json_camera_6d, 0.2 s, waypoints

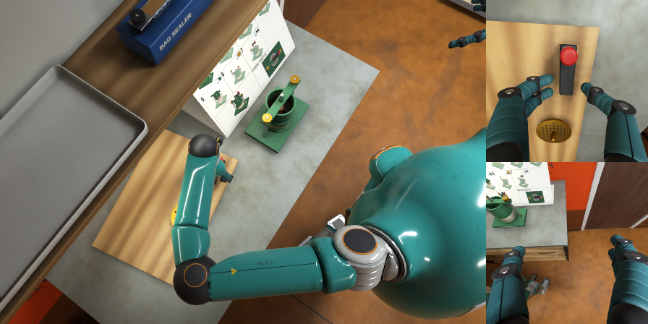R 573 -354 878, -58 -16 80, 56 -79 25, 126, tips 0 -75 146, 12 74 147, -12 74 147. L -89 39 1041, 2 31 95, 91 39 -14, 42, tips 0 30 146, 12 -29 147, -12 -29 147. Base. Camera 1048, -1 -30 -95
{"right": {"position": [0.573, -0.354, 0.878], "rotation": [-0.592, -0.593, -0.546, 0.561, -0.789, 0.249], "gripper": 0.126, "thumb": [0.000, -0.075, 0.146], "index": [0.012, 0.074, 0.147], "middle": [-0.012, 0.074, 0.147]}, "left": {"position": [-0.089, 0.039, 1.041], "rotation": [0.410, -0.871, 0.272, 0.912, 0.386, -0.140], "gripper": 0.042, "thumb": [0.000, 0.030, 0.146], "index": [0.012, -0.029, 0.147], "middle": [-0.012, -0.029, 0.147]}, "base": [0.000, 0.000, 0.000]}

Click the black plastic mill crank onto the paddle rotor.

{"right": {"position": [0.573, -0.354, 0.877], "rotation": [-0.591, -0.593, -0.547, 0.561, -0.789, 0.249], "gripper": 0.126, "thumb": [0.000, -0.075, 0.146], "index": [0.012, 0.074, 0.147], "middle": [-0.012, 0.074, 0.147]}, "left": {"position": [-0.090, 0.042, 1.050], "rotation": [0.410, -0.871, 0.270, 0.912, 0.387, -0.137], "gripper": 0.042, "thumb": [0.000, 0.030, 0.146], "index": [0.012, -0.029, 0.147], "middle": [-0.012, -0.028, 0.147]}, "base": [0.000, 0.000, 0.000]}
